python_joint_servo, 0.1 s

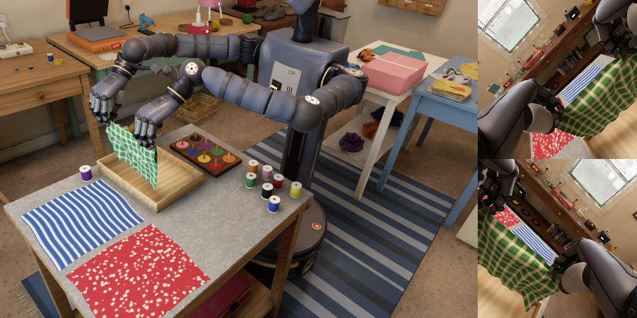R joints 91 39 -77 80 65 -61 30, 714 -186 998, 21 3 -98, 95 25 21, 0, tips 16 44 122, 21 58 125, 4 55 124, -13 53 122, -27 54 109. L joints 94 11 -79 73 50 -74 55, 697 -14 1005, 21 1 -98, -97 13 -20, 0, tips 16 -46 121, 21 -58 125, 4 -56 124, -13 -53 122, -28 -55 109. Torso joints 573. Base. Camera 1101 669 1525, -61 -53 -59, -69 72 7
right.servo_j([1.597, 0.672, -1.335, 1.395, 1.129, -1.069, 0.519])
right.gripper.move(0.000)
right.move_thumb(0.016, 0.044, 0.122)
right.move_index(0.021, 0.058, 0.125)
right.move_middle(0.004, 0.055, 0.124)
right.move_ring(-0.013, 0.053, 0.122)
right.move_little(-0.027, 0.054, 0.109)
left.servo_j([1.647, 0.198, -1.382, 1.268, 0.877, -1.300, 0.953])
left.gripper.move(0.000)
left.move_thumb(0.016, -0.046, 0.121)
left.move_index(0.021, -0.058, 0.125)
left.move_middle(0.004, -0.056, 0.124)
left.move_ring(-0.013, -0.053, 0.122)
left.move_little(-0.028, -0.055, 0.109)
torso.move(0.573)
base.move(0.000, 0.000, 0.000)

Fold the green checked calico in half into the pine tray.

right.servo_j([1.580, 0.676, -1.337, 1.360, 1.136, -1.063, 0.497])
right.move_thumb(0.018, 0.058, 0.116)
right.move_index(0.020, 0.047, 0.121)
right.move_middle(0.004, 0.051, 0.122)
left.servo_j([1.634, 0.155, -1.394, 1.199, 0.889, -1.267, 0.929])
left.move_thumb(0.017, -0.059, 0.115)
left.move_index(0.020, -0.047, 0.121)
left.move_middle(0.004, -0.053, 0.123)
left.move_ring(-0.013, -0.054, 0.122)
left.move_little(-0.028, -0.056, 0.109)
torso.move(0.572)
